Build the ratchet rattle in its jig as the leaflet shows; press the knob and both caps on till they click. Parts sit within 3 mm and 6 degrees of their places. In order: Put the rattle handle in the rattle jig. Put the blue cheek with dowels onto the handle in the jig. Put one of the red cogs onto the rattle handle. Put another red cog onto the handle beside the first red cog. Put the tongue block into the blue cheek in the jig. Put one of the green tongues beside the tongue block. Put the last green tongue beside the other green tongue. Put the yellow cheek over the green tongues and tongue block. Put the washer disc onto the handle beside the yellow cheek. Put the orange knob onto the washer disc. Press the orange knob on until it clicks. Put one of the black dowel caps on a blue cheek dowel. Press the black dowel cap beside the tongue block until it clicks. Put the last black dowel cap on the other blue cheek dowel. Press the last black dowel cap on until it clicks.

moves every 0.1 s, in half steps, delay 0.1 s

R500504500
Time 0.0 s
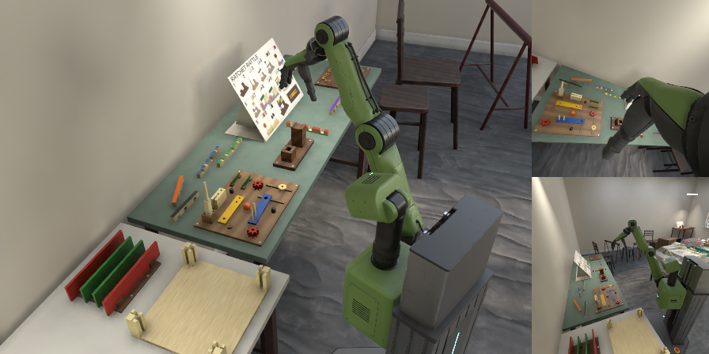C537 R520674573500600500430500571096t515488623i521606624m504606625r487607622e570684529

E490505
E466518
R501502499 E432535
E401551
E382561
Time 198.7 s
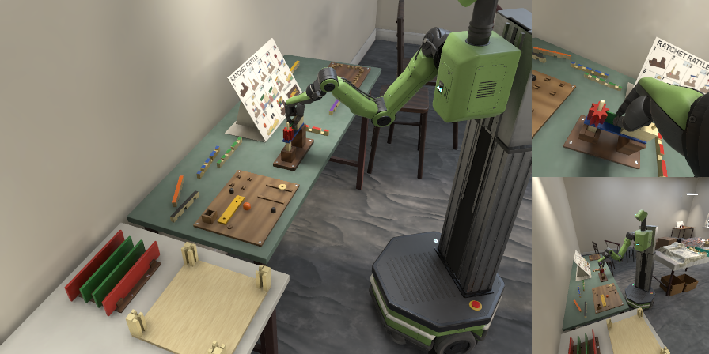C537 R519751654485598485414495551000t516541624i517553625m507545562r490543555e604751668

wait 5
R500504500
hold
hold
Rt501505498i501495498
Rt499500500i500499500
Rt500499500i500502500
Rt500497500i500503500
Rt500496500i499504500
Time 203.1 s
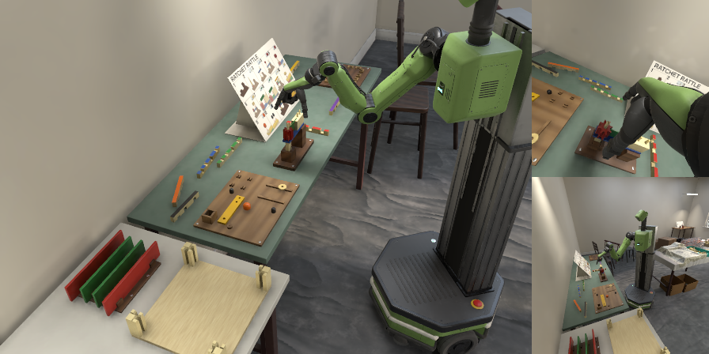C537 R516733644486598485411494546072t515488623i515605624m506544574r490540566e590744662

R499502498 B500500563
B500500569
R501502497 B500500574
B500500578
B500500578
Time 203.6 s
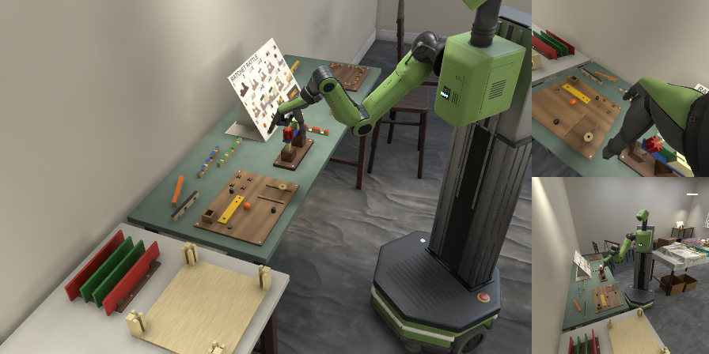C537 R512733610489598482403494525072t515488623i515605624m506544574r490540566e579744642

B500500576
B500500572
B500500567
B500500560
B500500550
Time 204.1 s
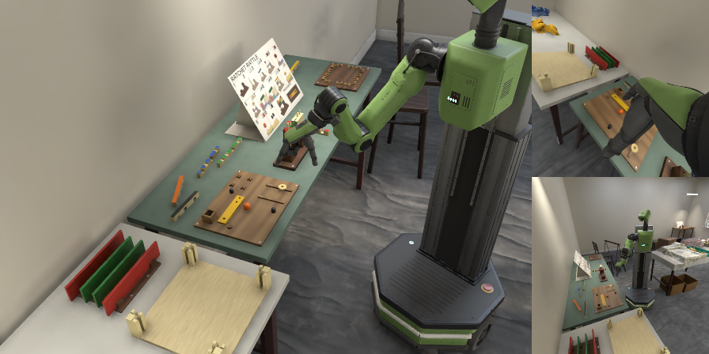C537 R519733564495598480400494495072t515488623i515605624m506544574r490540566e574744617

B500500540
B500500528
R500502502 B500500516
hold
R500502502
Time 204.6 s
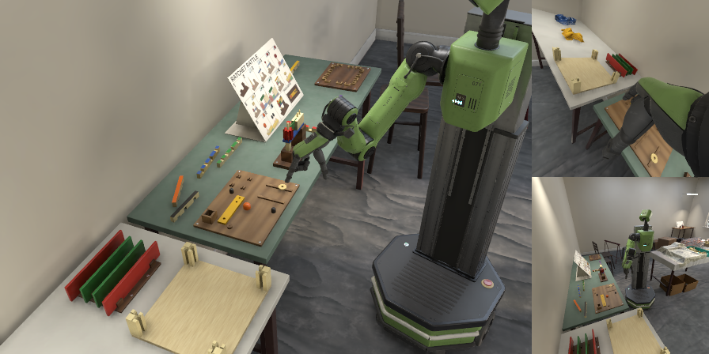C537 R525733548497598480401494484072t515488623i515605624m506544574r490540566e573744604

hold
hold
hold
hold
R476512497498506500500t500510502i500491502
R448524493496512499500t500516501i500484500
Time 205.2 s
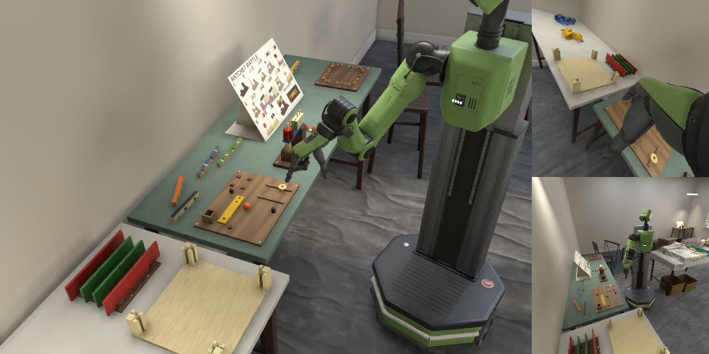C537 R525733548497598480401494485072t515488623i515605624m506544574r490540566e573744605

R424538494494518499500t500516498i500484498
R409548498492522499500t500512493i500488492
R404554505492524501500t501511486i501488483
R405556513492524501500t501510485i501489485
R406558522492524503500t501511489i501491491
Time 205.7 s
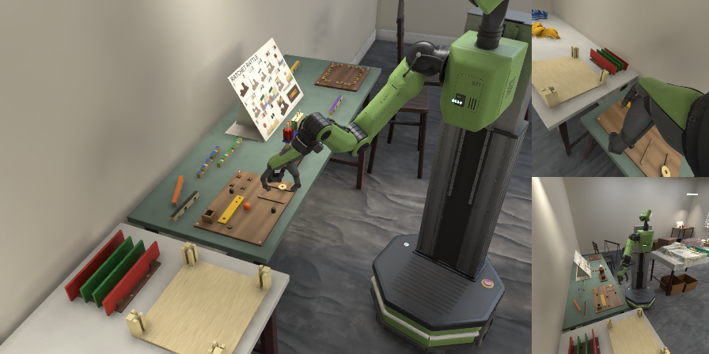C537 R503744547494597475400495503036t516511615i516580613m506544574r490540566e569741607

R407558528490524503500t500507496i500496499m500500499r500500499
R410560536490524503500t500501498i500498500m500500501r500500501
R415560543492524503500t500503499i500496499m500499500r501500500
R422560552492524503500t500501499i500500499m500500501r500500501
R428556557492522503500
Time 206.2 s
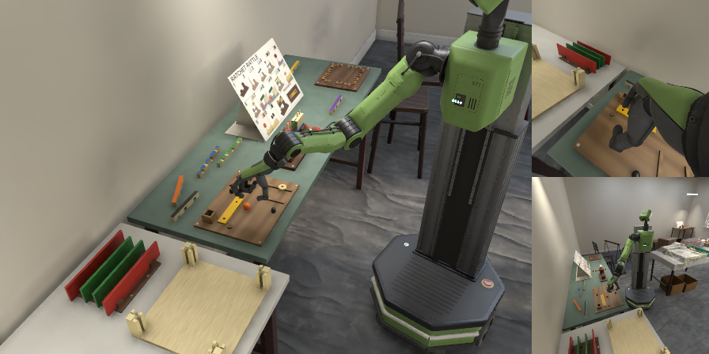C537 R479760555488594469403496525024t516519607i517572608m506543574r490540566e564737611

R438550556491520505500
R448542554491518505500
R461536547494514503500
R470528540496512501500
R480520530496508501500
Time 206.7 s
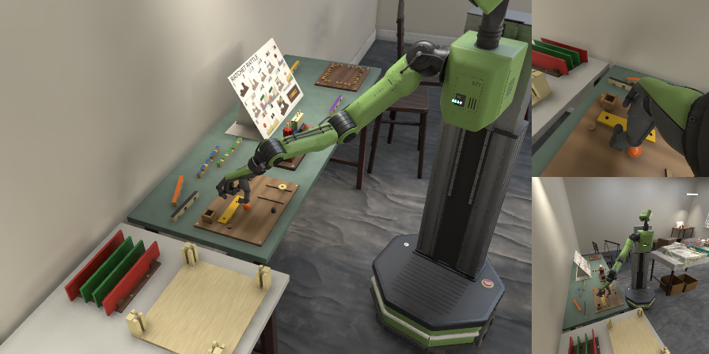C537 R465770567481592465408496539024t516520607i516574608m506544575r490540566e560733615

R487514520498506502500
R494508513
R497502506
hold
hold
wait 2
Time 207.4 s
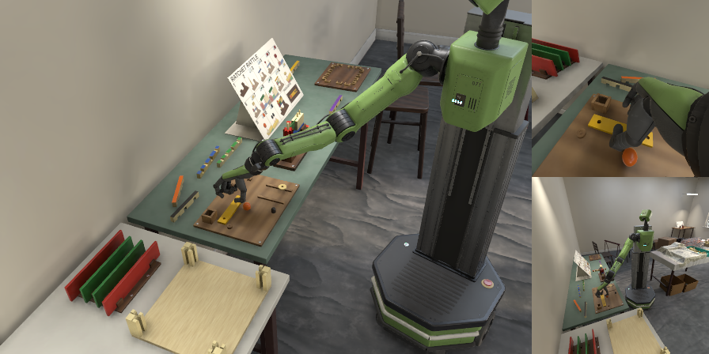C537 R462773572478591464410496543024t516520607i516574608m506544575r490540566e559733617

R500502498
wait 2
R499516496498500500500
R499532494498498498500
R499538494498498498500
R497534494
R497532494498498500500
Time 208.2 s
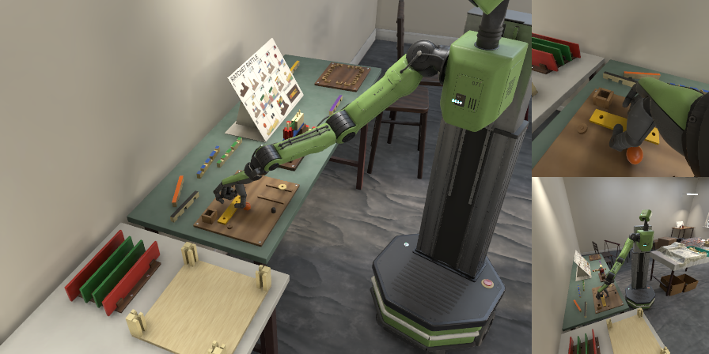C537 R462779570480591463410497543024t516520607i516574608m506544575r490540566e559732615

R497534494498498500500
R499530496498498498500
R498522498
R500512500
hold
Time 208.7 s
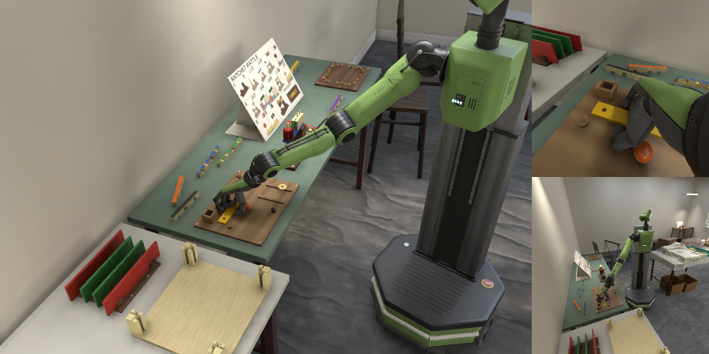C537 R461786569482590461409499541024t516520607i516574608m506544575r490540566e558731611

hold
Rt501503500i501496500
Rt501504500i501495500
hold
Rt500504500i500495500
Ri500495500
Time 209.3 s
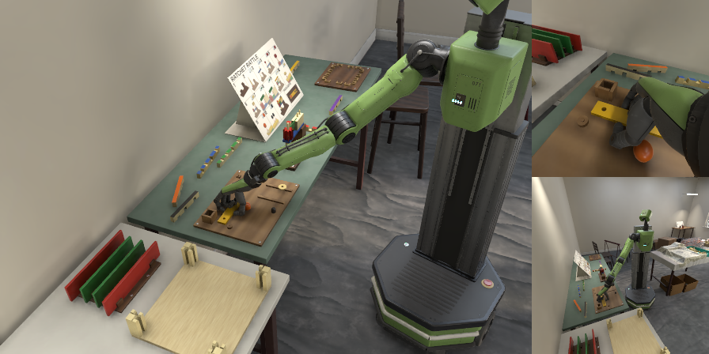C537 R461786569482590461409499541020t517523606i517570608m506544575r490540566e558731611

Rt500502500i500495500
Rt500498500i500499500
Rt500501499i500498499m500500498r500500498
Ri500498498m500500497r500500497
Rt501505498i501496498m500500497
Ri501496499m500500497r500500497
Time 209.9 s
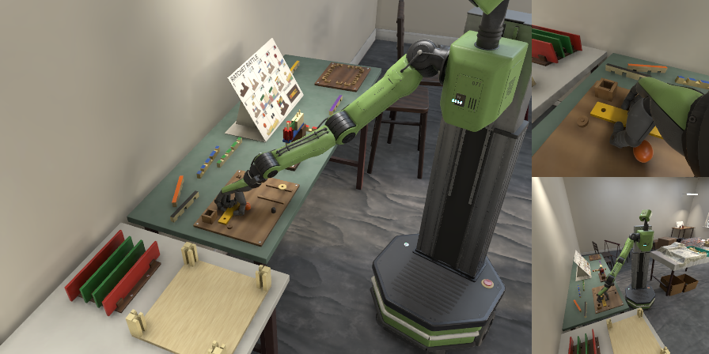C537 R461786569482590461409499541016t517525606i517566608m506544573r490540565e558731611

Rt500503499m500500497r500500497
Rm500500497
R500500498i500495498m500500497r500500497
R500488498m500500497
R500470498502502502500
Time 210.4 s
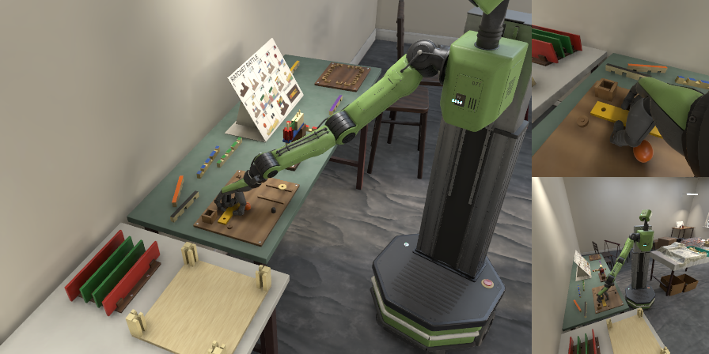C537 R461786569482590461409499541015t517526606i518567608m506544568r490540561e558731611

R507450493m500500497r500501498
R517436482504498503500
R534434460502494500500
R550442440502490498500
R563444434500486498500
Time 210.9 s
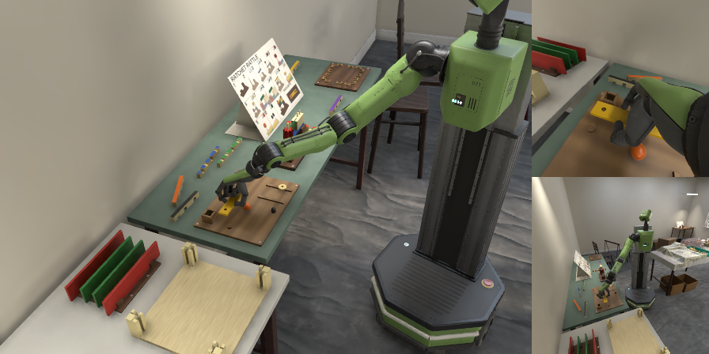C537 R464774567480591463409497541015t517526607i517567608m506544565r490541558e560733614

R571444441500486500500
R578446448500486498500
R581446454500488498500
R586448459500488498500
R589450468500486498500
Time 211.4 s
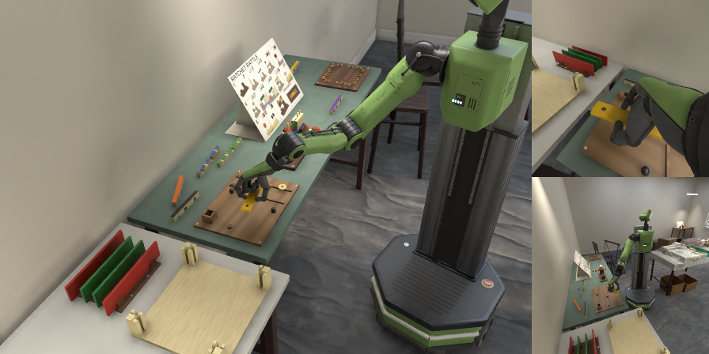C537 R482758552485591461405498530015t517526607i517567608m506544564r490541558e565739612

R592452476500488498500
R595452483498488498500
R598454489498488498500
R595456497498488498500
R587464502500490498500
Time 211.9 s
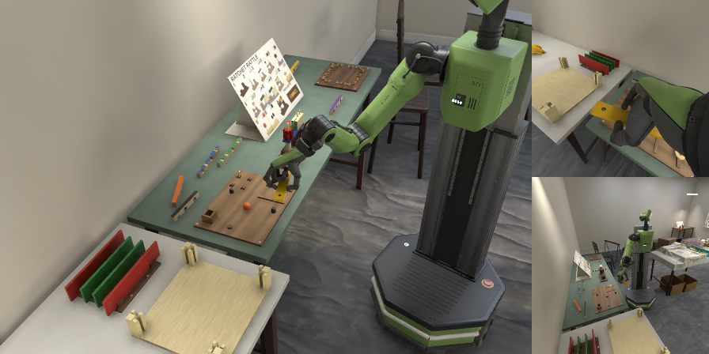C537 R509742547491591459402498518015t517526607i517567608m506544564r490541558e572744612

R572474504500492498500
R542488502500494498500
R516498498
hold
hold
